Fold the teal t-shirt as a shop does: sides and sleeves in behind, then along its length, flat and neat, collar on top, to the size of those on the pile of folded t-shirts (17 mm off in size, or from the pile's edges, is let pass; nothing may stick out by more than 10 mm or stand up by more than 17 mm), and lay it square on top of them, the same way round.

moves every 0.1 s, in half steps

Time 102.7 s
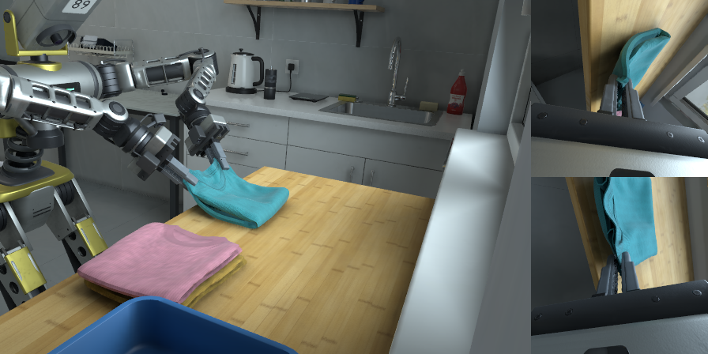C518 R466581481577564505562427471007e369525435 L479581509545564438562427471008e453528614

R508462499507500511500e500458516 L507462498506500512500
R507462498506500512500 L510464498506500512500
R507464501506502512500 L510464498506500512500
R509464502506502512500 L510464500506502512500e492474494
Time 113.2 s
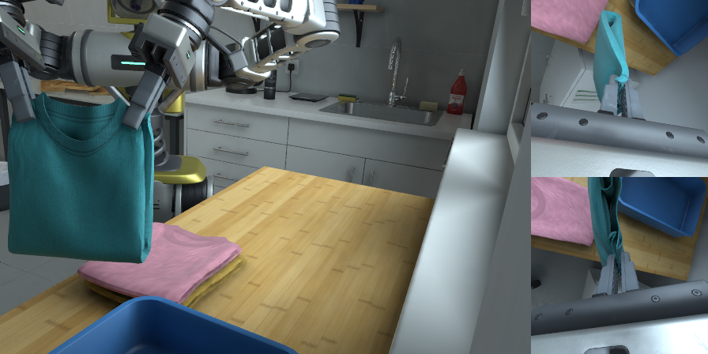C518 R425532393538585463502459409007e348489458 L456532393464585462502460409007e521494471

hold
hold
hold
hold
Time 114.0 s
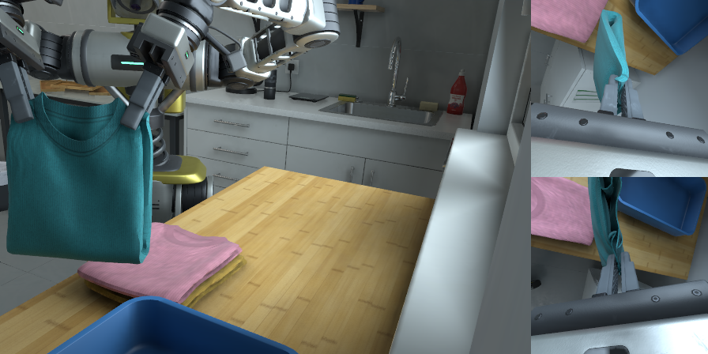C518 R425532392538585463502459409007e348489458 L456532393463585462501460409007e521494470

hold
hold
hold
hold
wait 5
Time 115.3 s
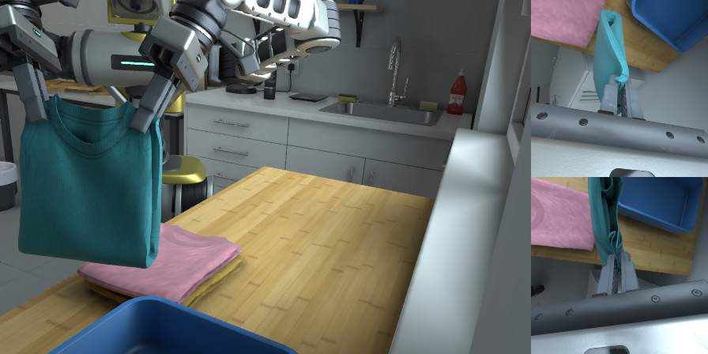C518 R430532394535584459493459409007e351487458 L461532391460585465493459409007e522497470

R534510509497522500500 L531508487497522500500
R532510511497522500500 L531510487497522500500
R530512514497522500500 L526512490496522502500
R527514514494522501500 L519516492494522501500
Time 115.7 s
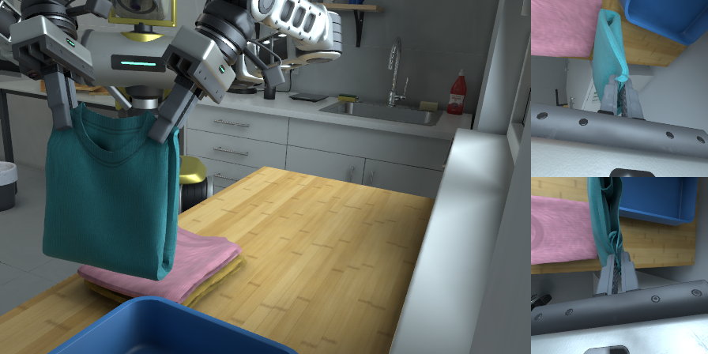C518 R437535396527584452478457413007e358483458 L467535388454583470478457413007e523501469

R523518513493522502500 L516518493492522501500
R517522514493522502500 L514522496490520502500
R516524515493518502500 L510524498492518504500
R515526520492514504500 L507526501493514502500
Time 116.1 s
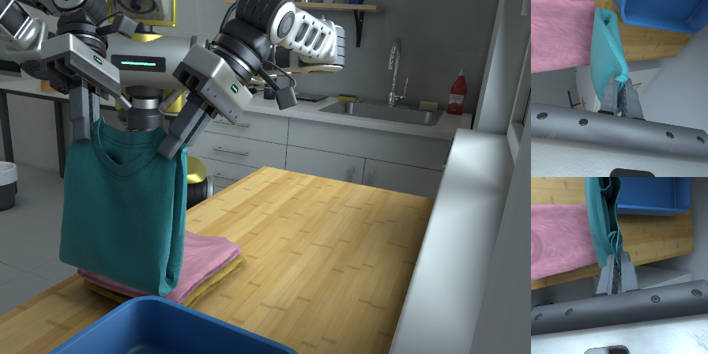C518 R441540400518581444467451419007e366480459 L470540388448581472467451419007e525507469

R512526523492510504500 L507526508493508502500
R512524527490506502500e525484510 L507524516495504503500
R513522528493502502500e522484510 L508520522495502503500
R513520528493500502500e521490506 L510520526493502502500
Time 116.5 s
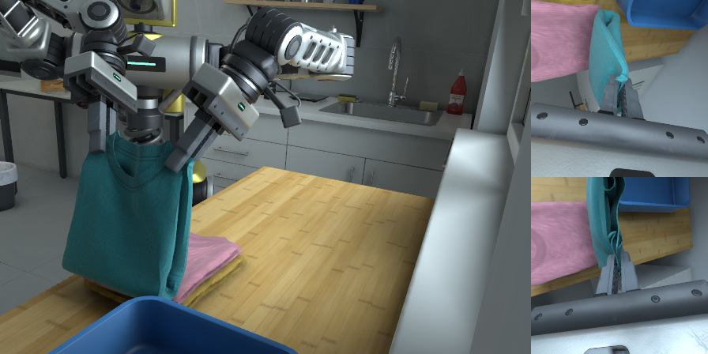C518 R444545405514578439465446423007e372476461 L471545391445578470466446423007e531510472

R512520527495500503500e519494505 L513520528493500502500
R513520528495500503500 L515520530495500503500
R513518528495500503500 L515518530495500503500
R513518526495500503500 L515518530493500502500
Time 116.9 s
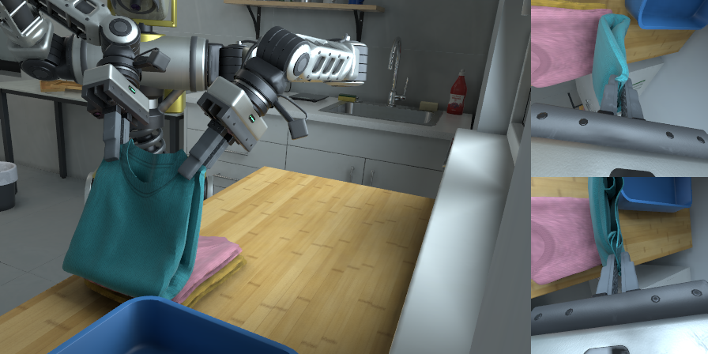C518 R446550412512575435467442426007e376475462 L474549398444575466467442425007e538513479

R511518524494500501500 L513520531493500502500
R511520524494500501500 L512520530495500503500
R510522526495500503500 L513522528495500503500
R510524526495498503500 L514524527493500502500
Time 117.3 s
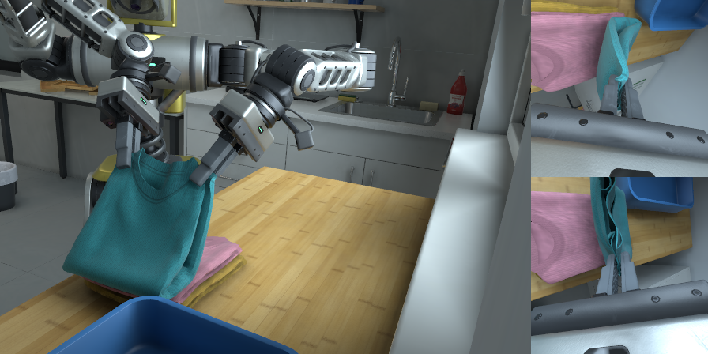C518 R449554417511573432469438428007e381475463 L477554404442573462469438428007e545516486

R511524524493500502500 L513524526493500502500
R511526524493500502500 L510526523493500502500
R510528523495500503500 L511530524493500502500e517508529
R510530523493500505500 L511530524495500503500
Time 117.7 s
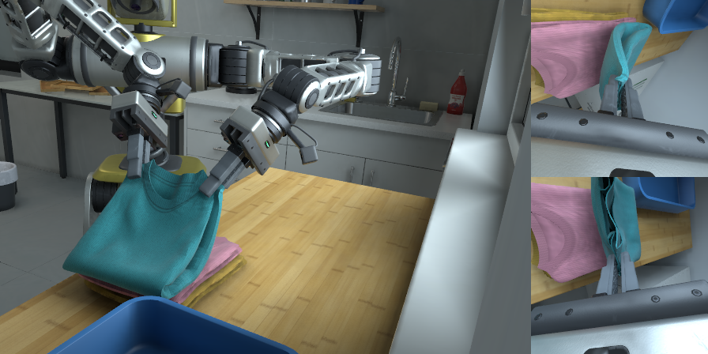C518 R451560422510570429470434431007e388477463 L480560410441569459470434431007e549519493

R510530523492500504500 L510528523495502503500
R511530522493500502500 L509530520493502502500
R509530520493500502500e529522493 L508530519493500502500
R508532519495500503500e521534483 L509532520493500502500
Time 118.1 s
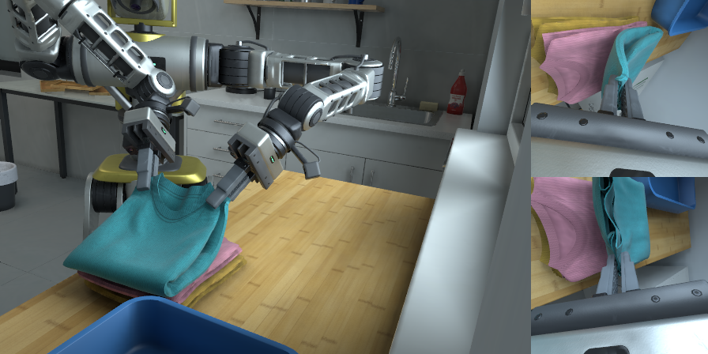C518 R453567427509566425472430435007e395481462 L482567414440566456471430435007e552522499

R508532519495500503500e516542480 L509532520493500502500
R509532518493500502500e516544480 L508532519495500503500
R506524515e513536484 L506524512496500502500
R504516508497500500500e506526489 L504516508
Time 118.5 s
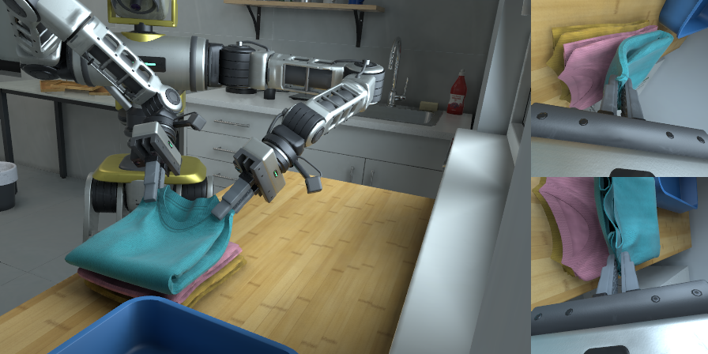C518 R455573431508564423473427437007e398489458 L483573418439564453473427437007e554524504

R502508504e502514494 L502508504
hold
hold
hold
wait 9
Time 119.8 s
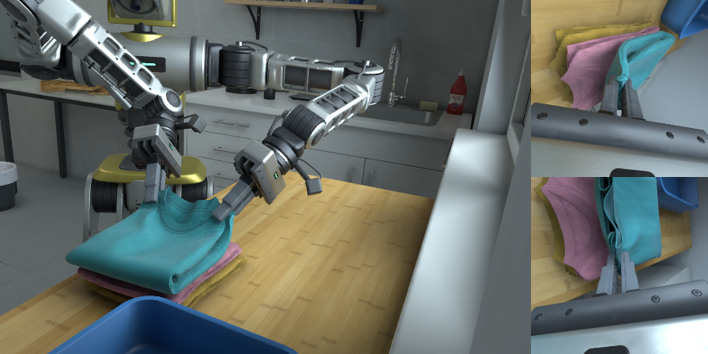C518 R455573431508563423473427437007e399491457 L483573418439564453472427437007e554525504

R500504503497500500500e503510497 L500504503496500502500
R502510504496500502500e506522492 L502510504
R502514507495500503500e509524492 L502514507496500502500
R502514507493500502500e512524494 L502516507493500502500
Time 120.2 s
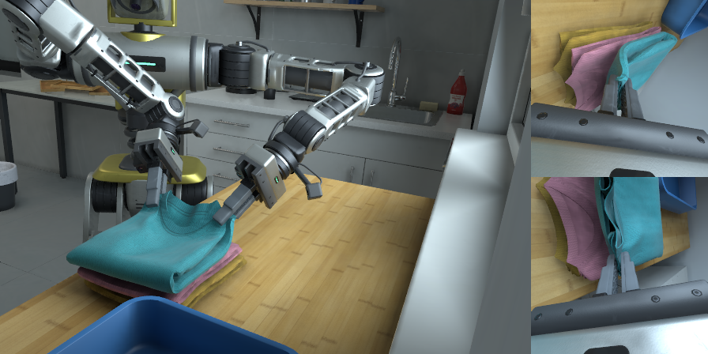C518 R455576432507561421474425439007e400495456 L484576419438561451474425439007e555525506

R502516507493502502500e512526494 L502516510493500502500
R502516507493502502500e514528496 L502516510493500502500
R502518507493500502500e515530497 L502518507495500503500
R502516507495500503500e511528496 L502516507495500503500
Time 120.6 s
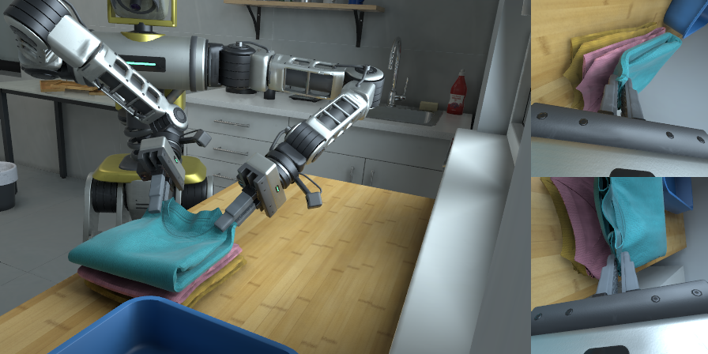C518 R456579434506557418475422443007e403501455 L484579421437558448475422443007e555527508

R501512506495500503500e507526495 L503512505493500502500
R501510506e504522495 L502510504
Re500510497
hold
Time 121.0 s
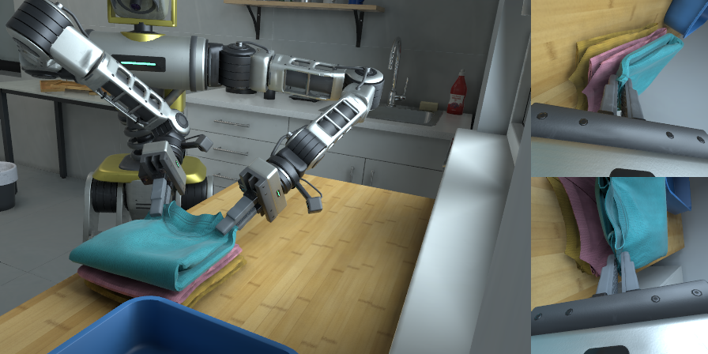C518 R456581434505556417476420445007e403505454 L485581422436556447476420445007e556528509

hold
hold
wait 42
R498496496500500500513e495508496 L498496496500500500513
R498494493e486508492 L497492495
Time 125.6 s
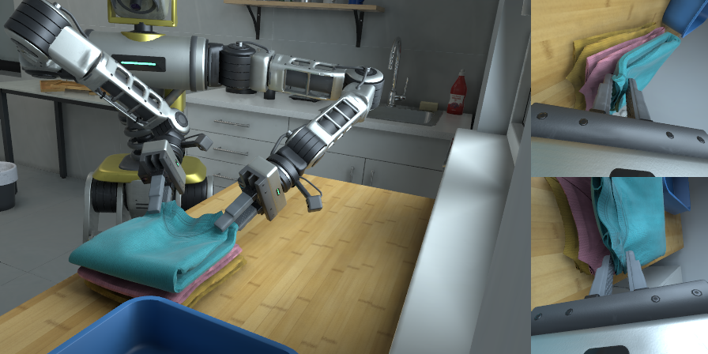C518 R456580434505556417476420445020e403505454 L484580421436556447476420445020e556528509

R499496494e491506495
L500498497
R500498500
hold
hold
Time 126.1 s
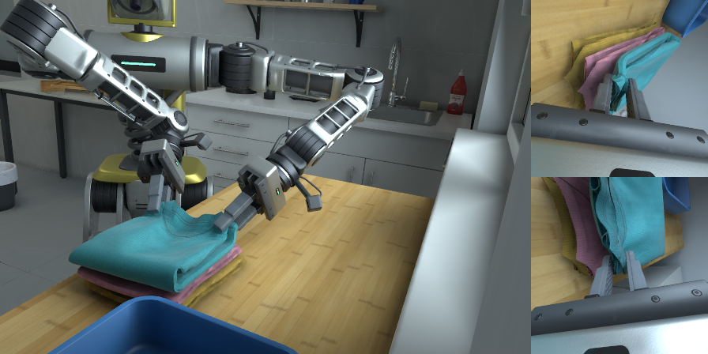C518 R456580434505556417476420445020e401506453 L484580421436556447476420445020e556528509

hold
hold
R500494497500500500516 L498494499500500500516
R500490500 L500490500
R502492510 L504490508
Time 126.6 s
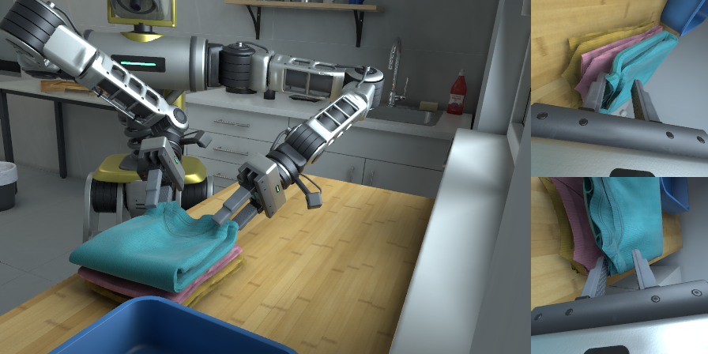C518 R455579434505556417476420445036e401505453 L484579421436556447476420445036e556528509

R507496521501498498500 L511496519
R509498527503496497500 L514498524
R509500527503498497500 L514500524503500500500
R507500526503498497500 L512500523
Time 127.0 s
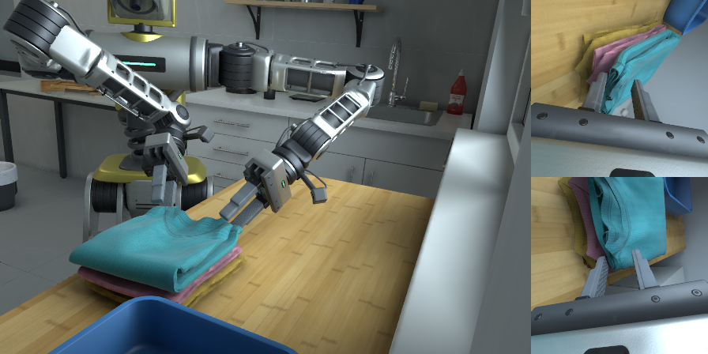C518 R457578439508557418475422443036e402505454 L487578426437557448476421444036e557527514

R506498525504498495500 L514498524503500500500
R503494525508498493500 L514494524505500497500
R501490524511498493500 L514490521509500495500
R501486521512496492500 L513486516513498493500
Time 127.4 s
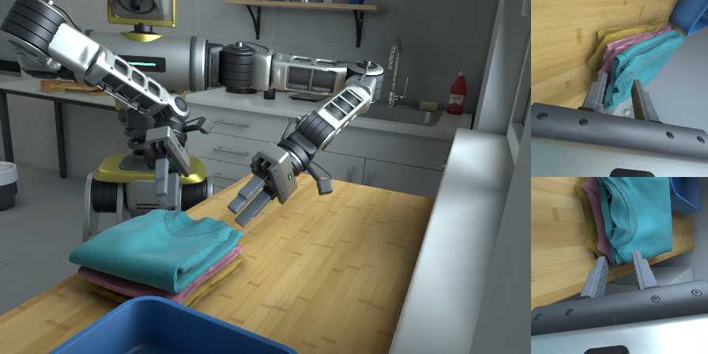C518 R458576445512562422473427438036e401505453 L490576431438561450474425440036e558525519

R499484520515498491500 L512484514515498491500
R496482515515498491500 L508480512513498490500
R497480510515498491500 L507478508512498492500
R497478507513500493500 L503478505513498493500
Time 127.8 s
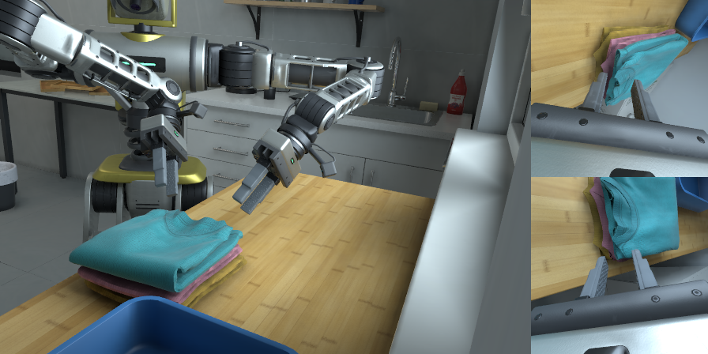C518 R457572448517569430469436430036e394502452 L492572433444570456470433432036e558524520

R497474503511500496500 L502476501511498493500
R497474500510500498500 L501474498508498493500
R496474499508500496500 L498474499507498495500
R497474497508500496500 L498474499507498495500
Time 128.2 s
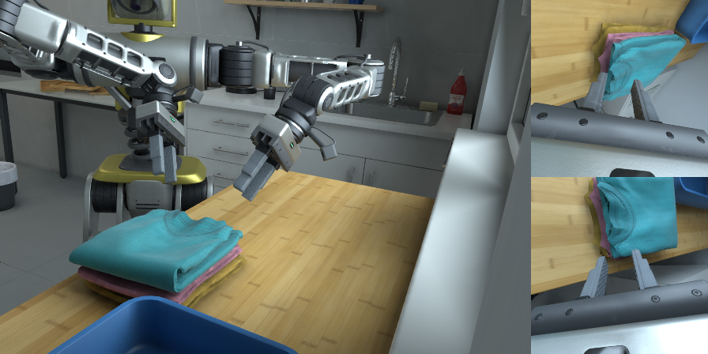C518 R456566448519573435467442425036e388500451 L492566433448575460468439427036e558522518

R497474497507500498500 L498476499507500495500
R497474495505500497500 L498474496505500497500
R497476495505500497500 L497474495505500497500
R498482496504500498500 L498480496504500498500
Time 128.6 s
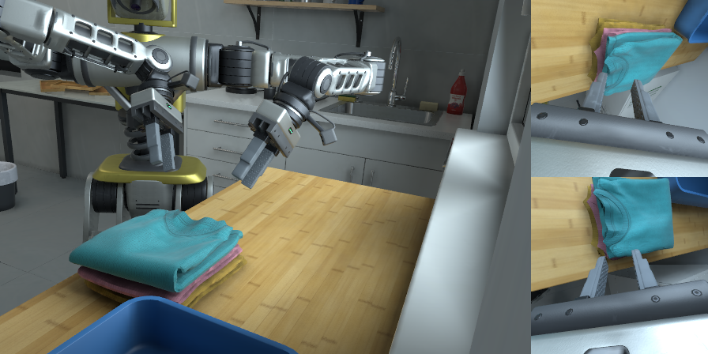C518 R456561447521576438466446423036e383498451 L492561432450578463467443425036e557521514

R500488497503500500500 L500488497503500500500
hold
hold
hold
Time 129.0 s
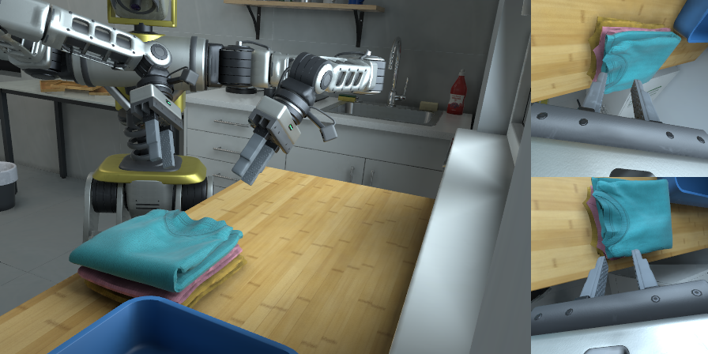C518 R456560447521576439466447422036e382497451 L492560432450579464467444424036e557521514

L497500495506492499540
L492500488510484500540
R498500499 L488500483513478500540e493488474
L486500479517474501511e491482467
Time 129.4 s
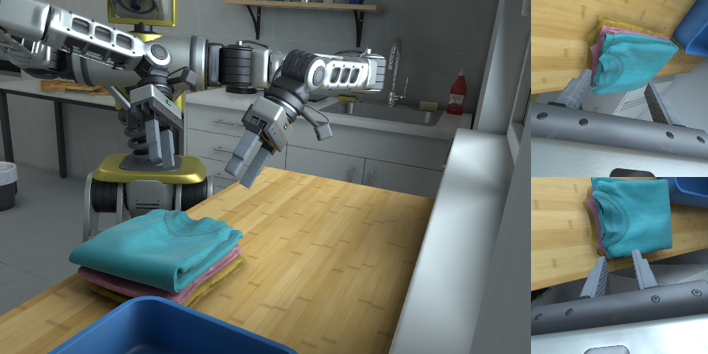C518 R456560447521576439466447422036e382497451 L490560429455582464477450416080e556519509

L485500477517472501500e489488463
L485502477517470501500
L485502477517470501500
L483500476517470501500
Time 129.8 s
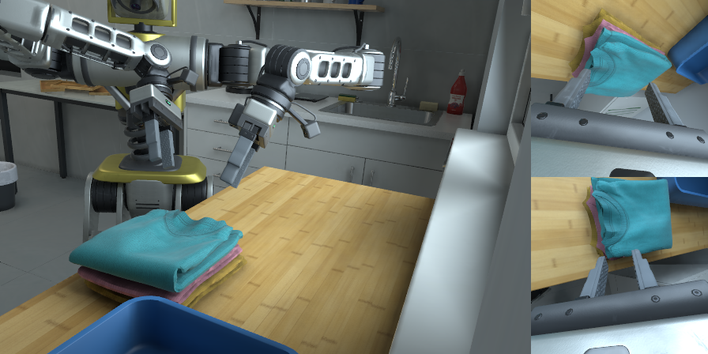C518 R456560447521576439466447422036e382497451 L486560424462586466498463407080e553517501

L483500473517470501500
L483500473517470501500
L482502475516468503500
L482502475516468503500
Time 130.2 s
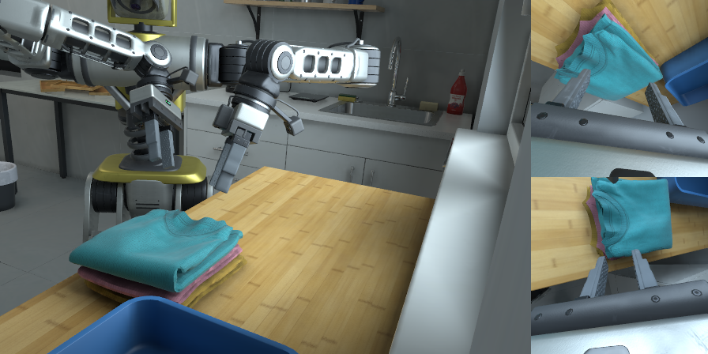C518 R456560447521576439466447422036e382497451 L482560418468590469521475405080e548515491

L483502473514470501500
L482502475516472500500
L480502474516472500500e467484461
L480502471513470500500e464482461
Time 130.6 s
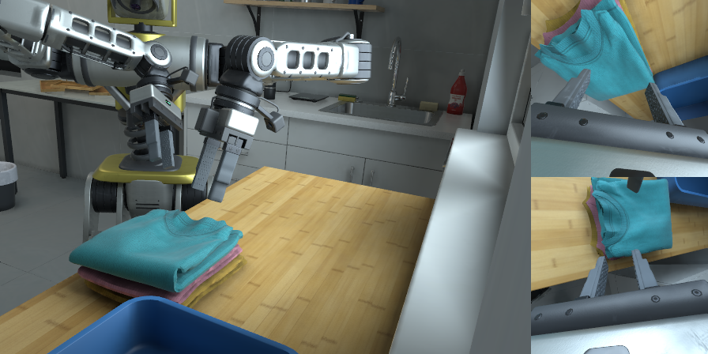C518 R456560447521576439466447422036e382497451 L478561412474593474542486410080e541512482

L478500470513468500500
L478502470514468498500
L478502470514470498500
L477504468513470500500
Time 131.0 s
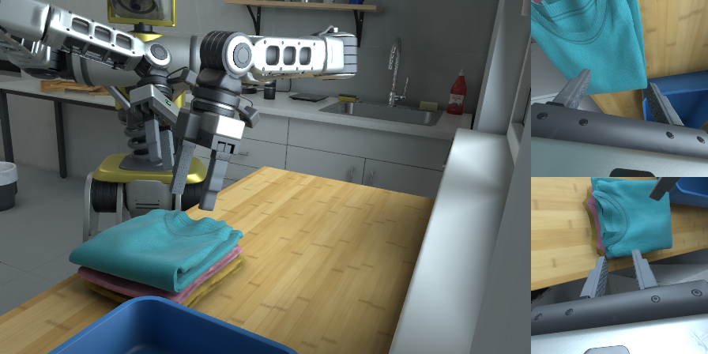C518 R456560447521576439466447422036e382497451 L473561406481596479562495422080e532510473

L475504467511468499500
L473508466512468497500
L472512462512468497500
L472520462511468496500
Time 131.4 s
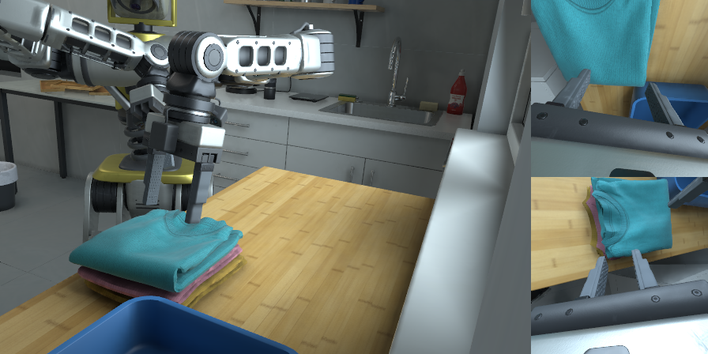C518 R456560447521576439466447422036e382497451 L467563398487598484579501439080e520509465

L470528461508468496500
L468532459507468495500
L473528466505476494500
L482524478503484497500
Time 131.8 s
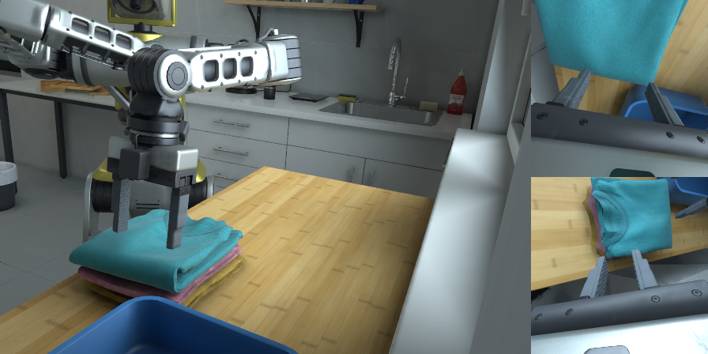C518 R456560447521576439466447422036e382497451 L461570390494599487590500457080e505512458

L493526489501492498500
L500534497
L500536500
L500534500
